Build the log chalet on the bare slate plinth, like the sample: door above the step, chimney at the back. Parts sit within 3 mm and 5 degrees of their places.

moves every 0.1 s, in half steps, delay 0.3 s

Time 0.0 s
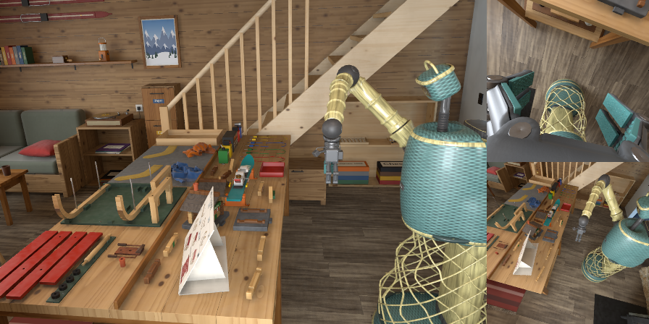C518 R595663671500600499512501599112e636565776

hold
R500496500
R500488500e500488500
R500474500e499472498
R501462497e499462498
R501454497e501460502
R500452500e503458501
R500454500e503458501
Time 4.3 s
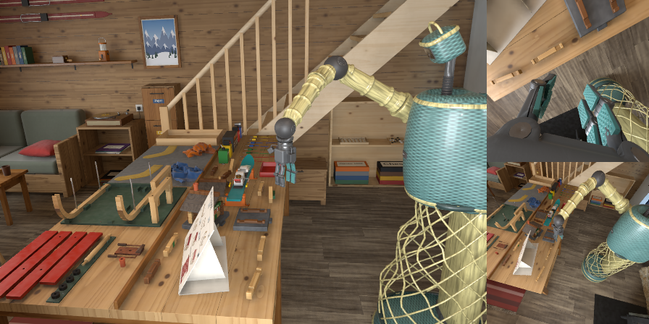C518 R539659652501600500584499554052e609552734

R448570483501538502500e468578472
R450576482501538502500e469586474
R455582483501538502500e471590475
R459588483499536503500
R466594485499536503500e479590473
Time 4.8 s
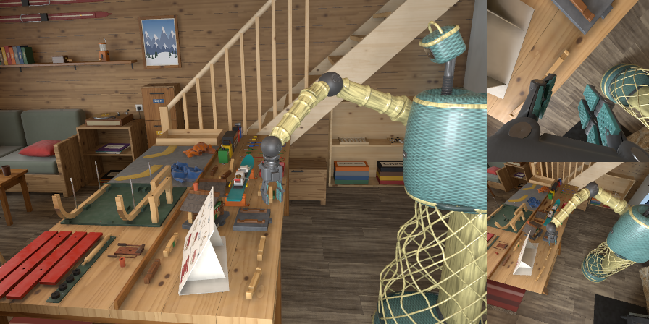C518 R524678647501600500598499521052e601572724

R473598487499534503500e481592481
R481594493501526502500e487582479
R489584497501518502500
R495564497499510503500
R499544498
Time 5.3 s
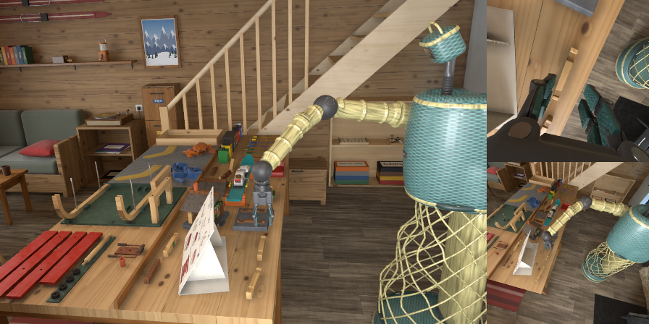C518 R516703644501600500599499489052e595597717

R500526500
R500514500
hold
R501500502
hold
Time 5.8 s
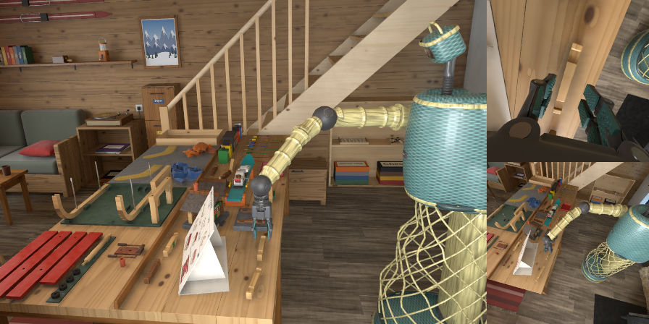C518 R515715643500600500599500485052e595605715

R500500500
hold
hold
R500516500
R498536501
R498550501
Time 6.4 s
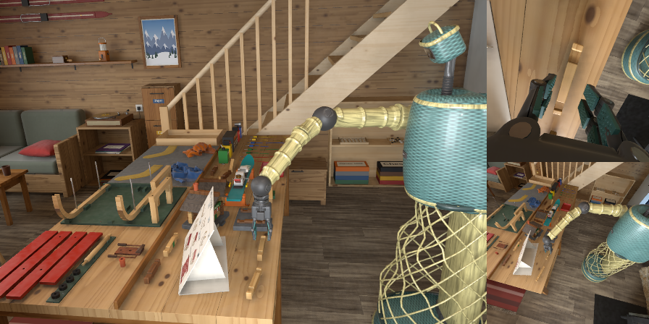C518 R515715643500600500599500485052e595605715

R498554501
R500540500
R502524499
R500510500
hold
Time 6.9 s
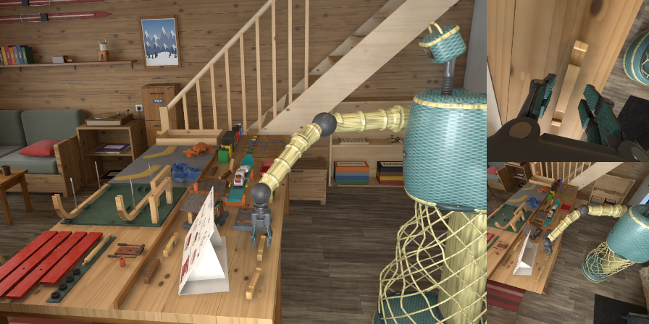C518 R514726644500600500599500485052e594615714

R500500500
R500500500500500500461
hold
hold
hold
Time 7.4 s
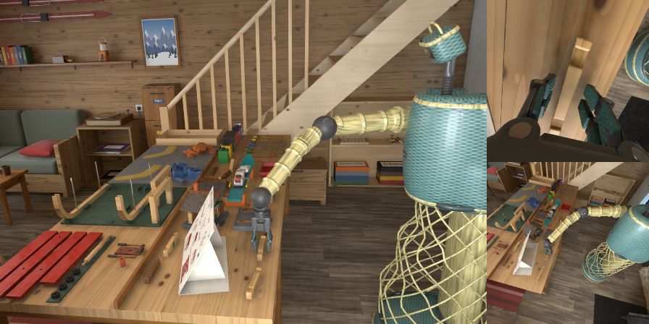C518 R514729643500600500599500485052e595616713

hold
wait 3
R500480500
R499460504e501460502
R495442523e500444519
R488434543e494448542
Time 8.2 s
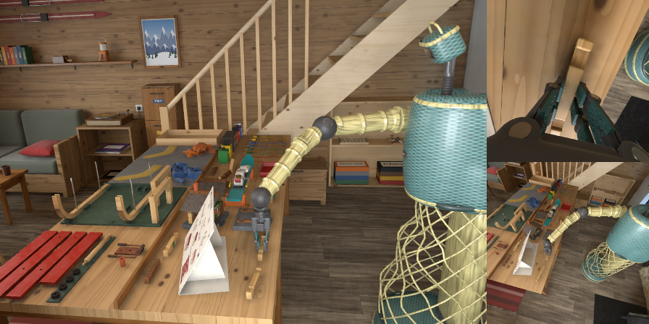C518 R514728643500600500599500485021e594615714

R479440574e493452563
R475454594
R472468603
R472476603502500499500
R470482606
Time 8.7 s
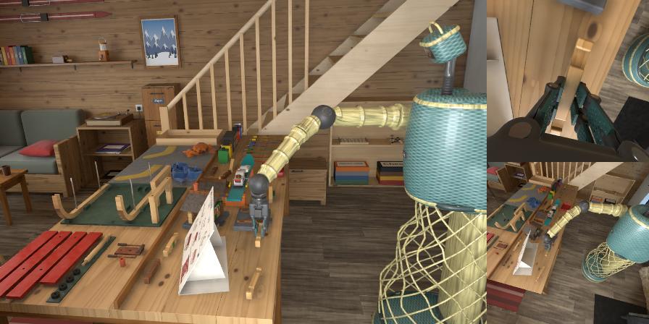C518 R512714653500600500599500485021e594603722

R472486605e501486563
R471490608e501494565
R471492608e503498564
R470498606500498500500e503502556
R472502603
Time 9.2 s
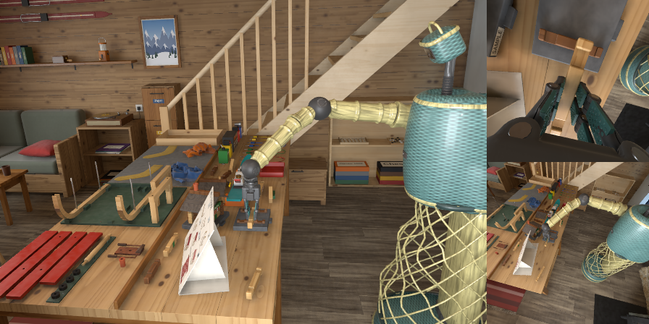C518 R503708685500600500599500485021e593597746

R475508594502500499500
R479516580
R486526548
R495532516
R500526500
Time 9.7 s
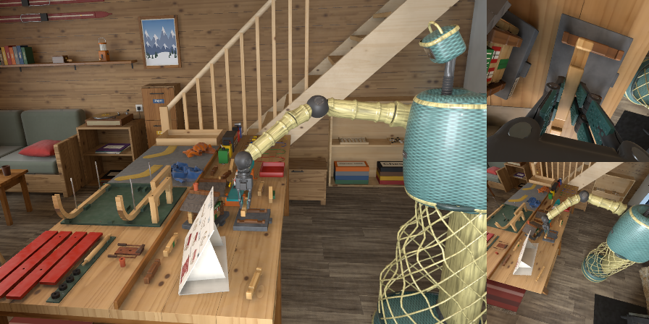C518 R496708712500600500599500486021e594601759

R501514497
hold
hold
R500500500
hold
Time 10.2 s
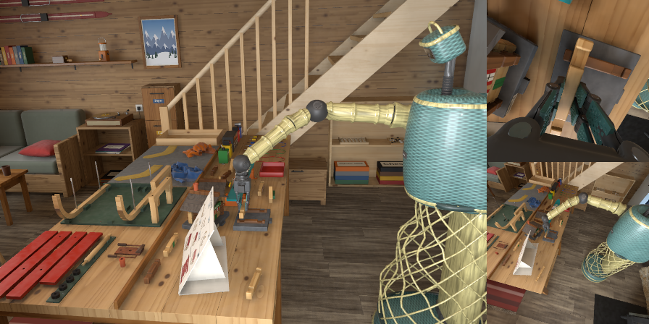C518 R495715717500600500599500486021e593605759

hold
hold
R501504497
R501510496
R499516496
R499520498
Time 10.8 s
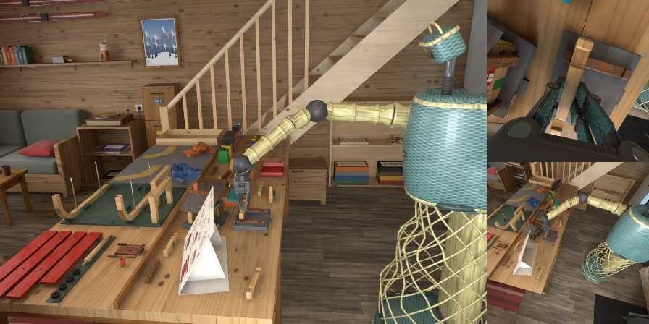C518 R495715717500600500599500486021e593605760

R499520498
R499516498
R500514500
R502512499
R502508499
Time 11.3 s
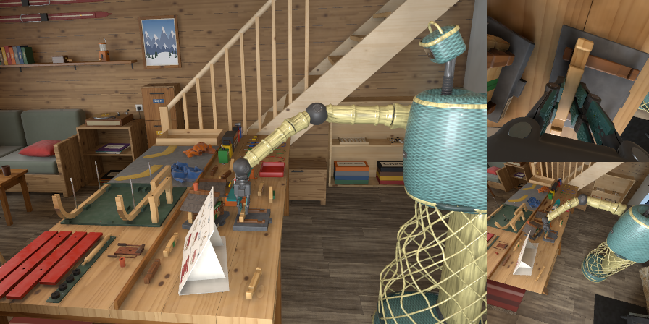C518 R495720716500600500599500486021e593609758

R501506497
R499502498
hold
hold
R500502500500500500530
